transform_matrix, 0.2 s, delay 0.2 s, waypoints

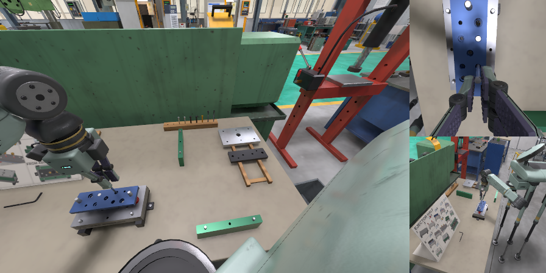R 532 59 169, 0 0 -100, 89 -45 0, 8. Base. Camera 224 -48 503, 61 -42 -67, -57 -82 0
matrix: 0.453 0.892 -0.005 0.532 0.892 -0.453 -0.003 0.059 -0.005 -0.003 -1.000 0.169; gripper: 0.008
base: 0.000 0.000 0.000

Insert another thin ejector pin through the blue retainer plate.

matrix: 0.453 0.892 0.003 0.532 0.892 -0.453 0.001 0.059 0.003 0.002 -1.000 0.149; gripper: 0.005
